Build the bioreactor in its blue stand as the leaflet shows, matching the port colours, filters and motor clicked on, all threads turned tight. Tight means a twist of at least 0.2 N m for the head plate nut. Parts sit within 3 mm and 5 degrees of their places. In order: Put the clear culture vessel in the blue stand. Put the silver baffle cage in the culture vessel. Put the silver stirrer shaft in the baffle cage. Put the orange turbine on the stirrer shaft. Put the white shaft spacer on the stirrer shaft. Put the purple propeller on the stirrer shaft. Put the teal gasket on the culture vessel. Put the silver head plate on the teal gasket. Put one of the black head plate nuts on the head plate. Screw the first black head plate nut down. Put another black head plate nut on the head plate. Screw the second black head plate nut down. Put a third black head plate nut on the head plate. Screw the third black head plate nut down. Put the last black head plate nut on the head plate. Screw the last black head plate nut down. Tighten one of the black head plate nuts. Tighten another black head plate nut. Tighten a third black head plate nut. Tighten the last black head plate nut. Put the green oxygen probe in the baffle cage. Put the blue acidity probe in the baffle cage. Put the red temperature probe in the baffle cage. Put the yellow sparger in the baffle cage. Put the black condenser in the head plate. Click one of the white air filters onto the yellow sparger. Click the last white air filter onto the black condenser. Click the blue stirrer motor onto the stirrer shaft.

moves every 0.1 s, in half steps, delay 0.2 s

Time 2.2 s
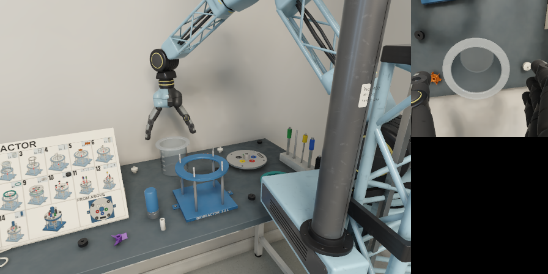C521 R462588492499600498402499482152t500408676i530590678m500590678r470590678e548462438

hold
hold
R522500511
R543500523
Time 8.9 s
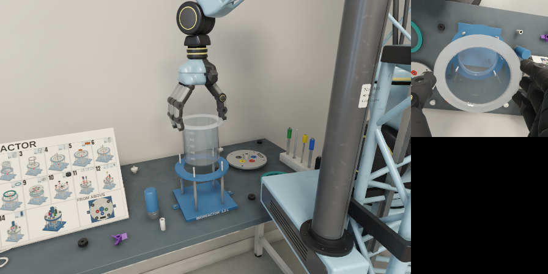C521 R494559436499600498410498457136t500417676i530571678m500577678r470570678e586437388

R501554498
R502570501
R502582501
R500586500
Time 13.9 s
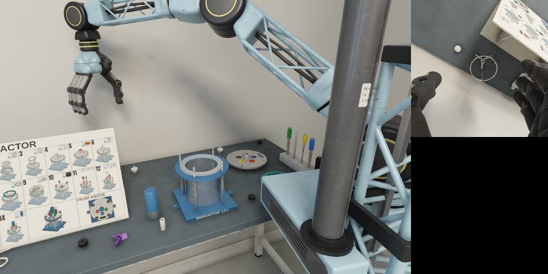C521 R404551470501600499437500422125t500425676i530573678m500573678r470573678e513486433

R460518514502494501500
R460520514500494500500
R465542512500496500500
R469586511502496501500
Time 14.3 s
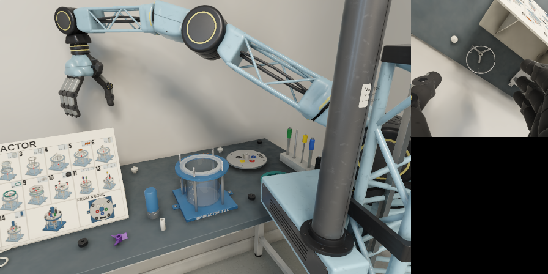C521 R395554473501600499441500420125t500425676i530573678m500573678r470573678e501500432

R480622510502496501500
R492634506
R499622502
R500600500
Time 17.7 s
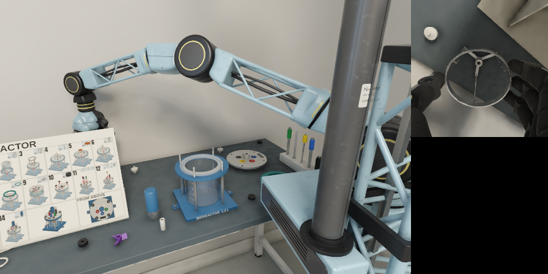C521 R390603475501600499443500418107t500432676i530553678m500562678r470554678e497515437

Rt500509500i500497500m500498500r500499500
Rt500513500i500495500m500496500r500498500
Rt500516500i500493500m500494500r500496500
R501498498r500493500
Ri500492500m500493501r500492500
hold
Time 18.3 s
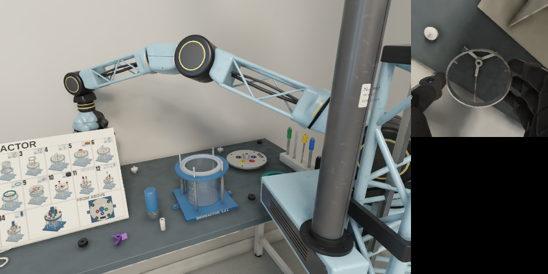C521 R390603475501600499443500418103t500435675i530553678m500562678r470553678e497515437

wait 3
R501466498
R502430494
R506390489
R509374484
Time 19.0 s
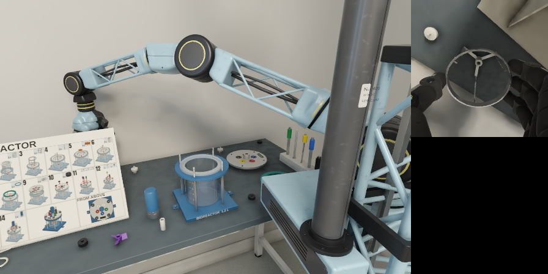C521 R389601475501600499443500418103t500435675i530552678m500561679r470553678e497514437

R507366484
R506364483
R506366483
R507374485
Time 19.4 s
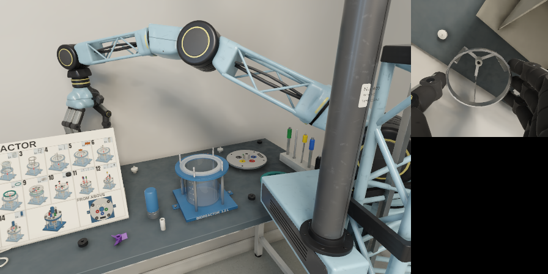C521 R391577473500600499443500418103t500435675i530552678m500561679r470553678e499505434

R508402488
R505436491
R504454495
R501456496
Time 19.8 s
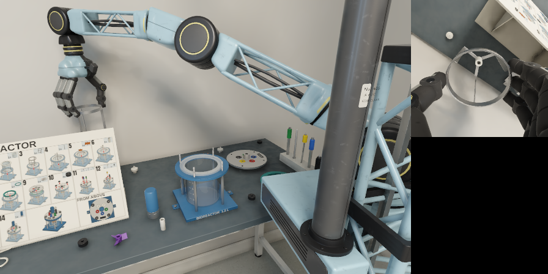C521 R391552469500600499443499418103t500435675i530552678m500561679r470553678e498504429

R504460493
R506478494e494510492
Re508486501
Re506492502
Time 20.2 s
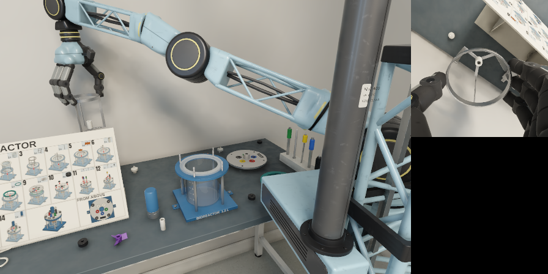C521 R392543469500600499443499418103t500435675i530552678m500561679r470553678e491514426

Re502502501
Re501500496
Re503500499
Re501500496
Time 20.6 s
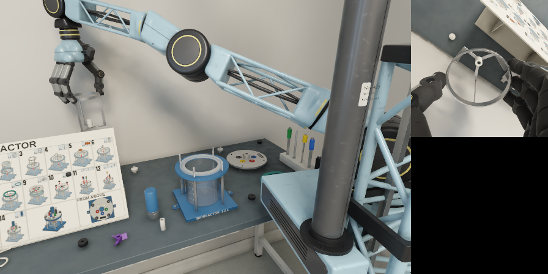C521 R392542468501600499443500418103t500435675i530552678m500561679r470553678e492512427

Re502502501
Re502502501
Re502502501
Re501500496
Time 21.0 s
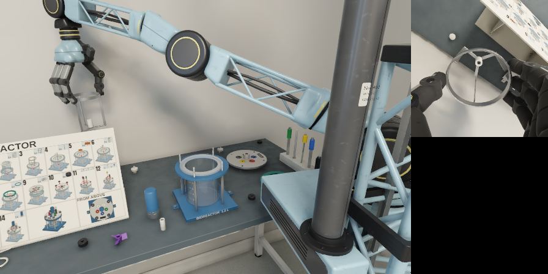C521 R392542468501600499443500418103t500435675i530552678m500561679r470553678e492512426

Re501500496
Re503498499
Re502502501
Re502502501
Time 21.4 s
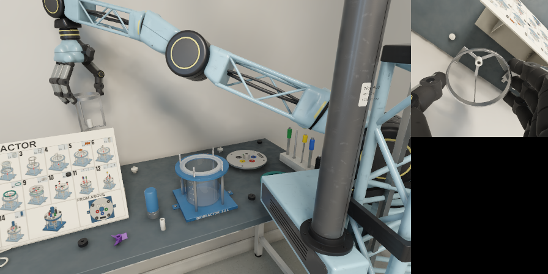C521 R392542468501600499443500418103t500435675i530552678m500561679r470553678e492512426

Re503500499
Re503498499
Re502502501
Re502502501
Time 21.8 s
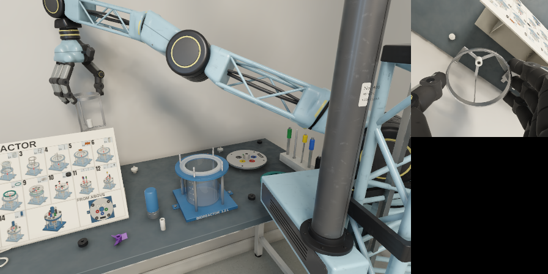C521 R392542468501600499443500418103t500435675i530552678m500561679r470553678e492512426

Re503500499
Re501500496
Re501500496
Re502502501
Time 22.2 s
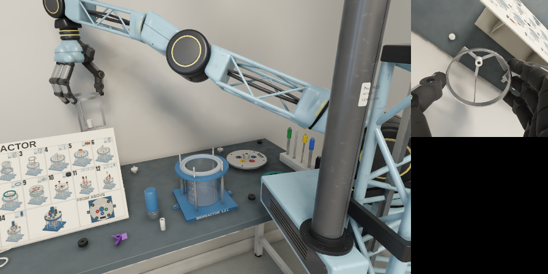C521 R392542468501600499443500418103t500435675i530552678m500561679r470553678e492512426

Re502502501
Re502502501
Re503498499
Re503498499
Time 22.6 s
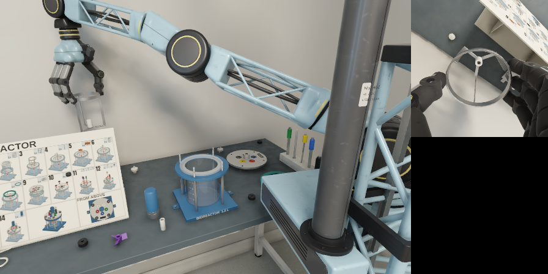C521 R392542468501600499443499418103t500435675i530552678m500561679r470553678e492512426

R503498503
R511498506500502500500
R520500509
R529496509499504502500
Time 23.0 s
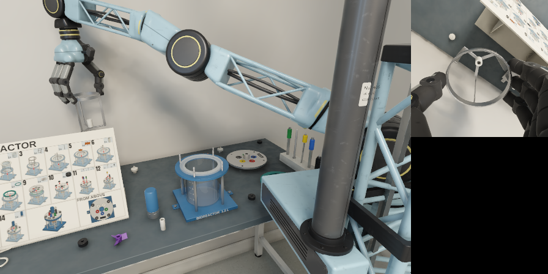C521 R392542468501600499443500418103t500435675i530552678m500561679r470553678e492512426

R527498507
R525500508499504502500
R529498509e541456516
R547498517500506500500e556444521
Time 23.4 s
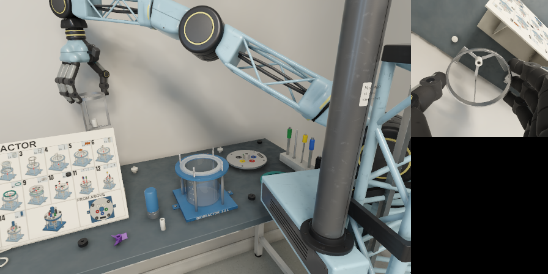C521 R397542470501600499441499419103t500435675i530552678m500561679r470553678e502497430

R566504524500508500500
R583504529500510500500
R595502525500510500500
R603506521500512500500
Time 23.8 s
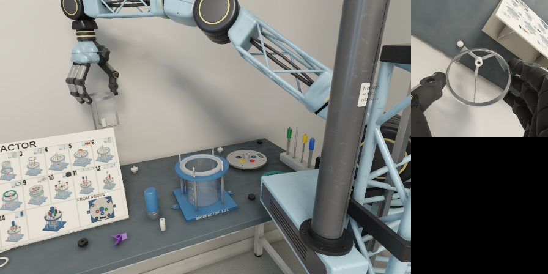C521 R405543473501600499438500421103t500435675i530552678m500561679r470553678e513485433

R611506507500514500500t500514501m500495500
R618508492500516500500
R619510472498516499500
R617510452498516499500
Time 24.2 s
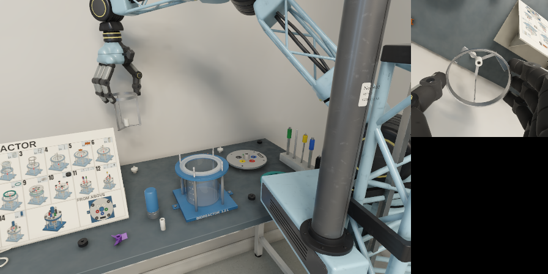C521 R426545477500600500432500427103t500435675i530552678m500561679r470553678e533468433

R613510438498514499500
R608510428498514499500
R605512425499516497500
R603512424499516497500
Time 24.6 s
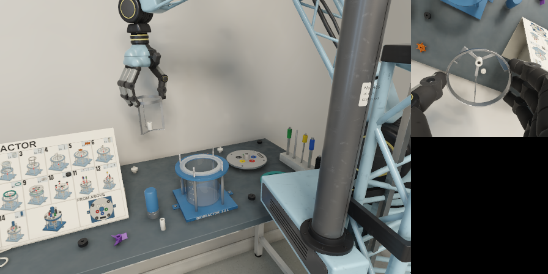C521 R450547468499600499424499435103t500435676i530553678m500561678r470553678e553452423

R603512422499516497500
R603512424498514499500
R603516424498514499500
R600524425498516499500
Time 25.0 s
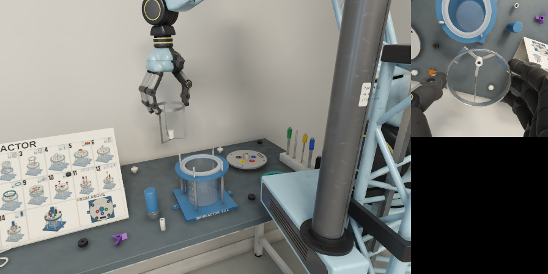C521 R471551453499600499417499444103t500435676i530553678m500561678r470553678e570442407

R581534438499512497500
R550546462499508497500
R522544484
hold
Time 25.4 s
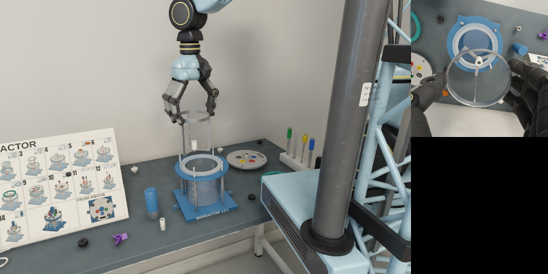C521 R491556438499600499412499453103t500435676i530553678m500561678r470553678e584437390

R501504498
hold
hold
R501516503
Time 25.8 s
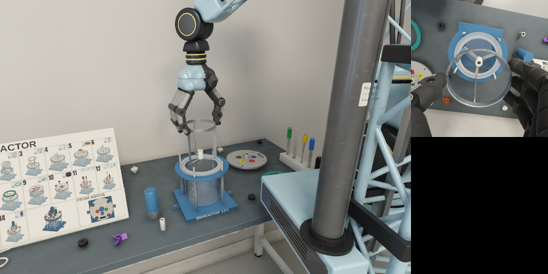C521 R494561436500600499411499454103t500435676i530553678m500561678r470553678e584436390

R503534503
R503546503
R500550500
R501566498
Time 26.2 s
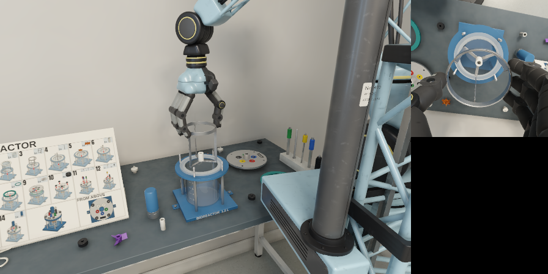C521 R494565436500600499411500454103t500435676i530553678m500561678r470553678e583437392

R500582500
R502588501
R502580501
R502560501502498501500
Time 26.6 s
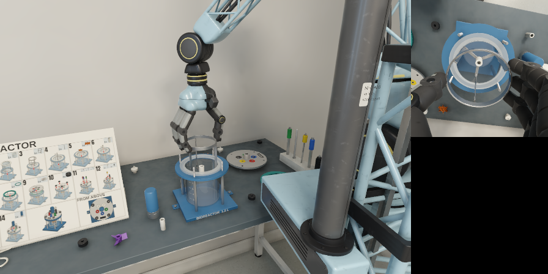C521 R494578436500600499411500454103t500435676i530553678m500561678r470553678e577438399

R500538500
R501516498
hold
hold
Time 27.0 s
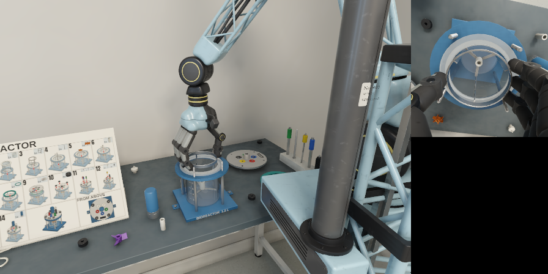C521 R494592436501600499412500453103t500435676i530553678m500561678r470553678e571441406

R500502500t500510501i500495500m500496500r500495500
Rt500503500i500498500m500499500r500498500
Rt500499500i500501500m500501500r500501500
hold
Ri500502500m500501500r500502500
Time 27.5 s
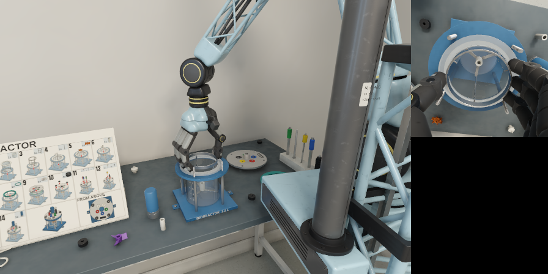C521 R494592436500600499412499453104t500434676i530553678m500562678r470553678e571441406

Rt500499500m500502500
Rt500498500i500504500m500504500r500504500
Rt500495500i500511500m500507500r500511500
Rt500496500i500517500m500507500r500516500
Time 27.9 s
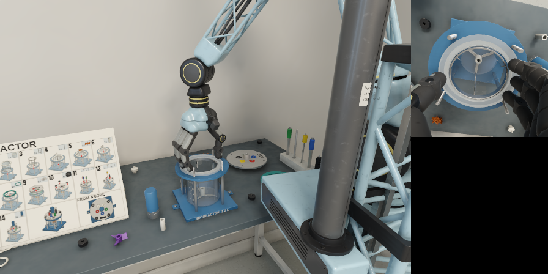C521 R494592436500600499412499453107t500433676i530553678m500563678r470554678e571441406

Rt500499500i500517499r500516499
Ri500513499m500501500r500512499
Ri500502500m500499500r500502500
Ri500496500r500497500
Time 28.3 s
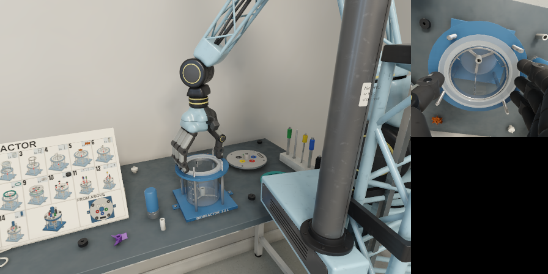C521 R494592436500600499412500453116t500430676i530569678m500570678r470569678e571441406

Rr500495500
Ri500496500m500498499r500496500
hold
Rm500498500
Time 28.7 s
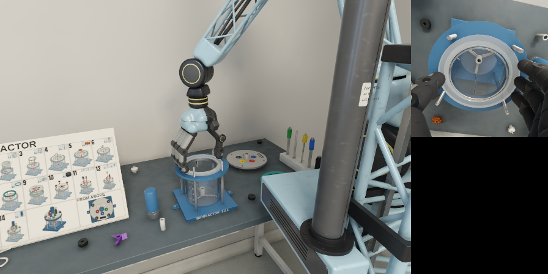C521 R494592436500600499412500453114t500431676i530568678m500568678r470568678e570441406

R500496500
R500476500
R500454494499496502500t500501500
R497452463496472507500
R495472431490446511500
R490506415487434513500
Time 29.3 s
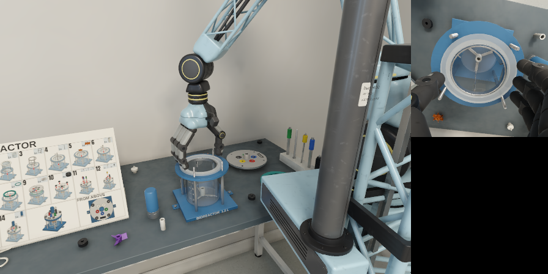C521 R494588436500600499412499452113t500431676i530567678m500567678r470567678e573440403

R490532421487436513500
R493550449489458507500
R496550480
R499534496
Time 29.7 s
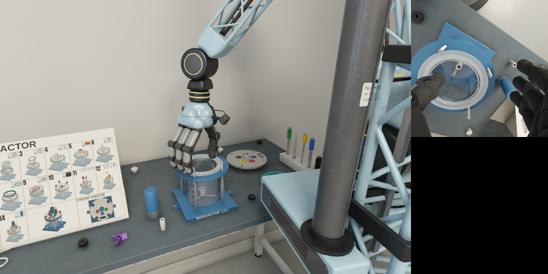C521 R492587421493599491439489422112t500431676i530567678m500567678r470567678e577439400

hold
hold
hold
R503500499
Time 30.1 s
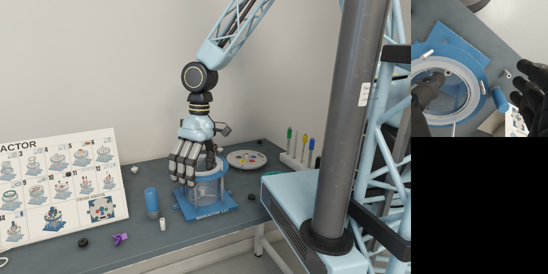C521 R492594418493599488445486418112t500431676i530567678m500567678r470567678e573440405

R508500496500498500500
R510500495
R508500496
R505500497
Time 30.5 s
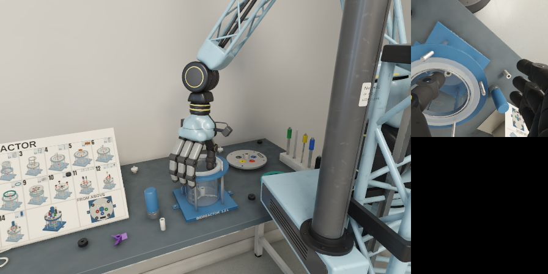C521 R493594417493599488445486418112t500431676i530567678m500567678r470567678e573440404

hold
R499500502
R494500504
hold
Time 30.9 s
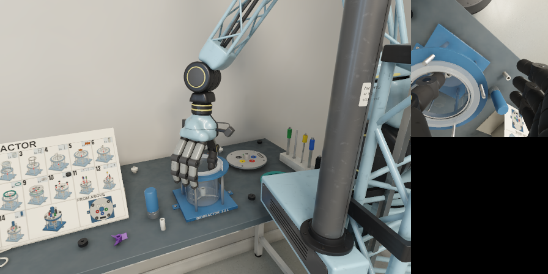C521 R494594417493599488445486417112t500431676i530567678m500567678r470567678e574440404

R497500501
hold
hold
R500482500
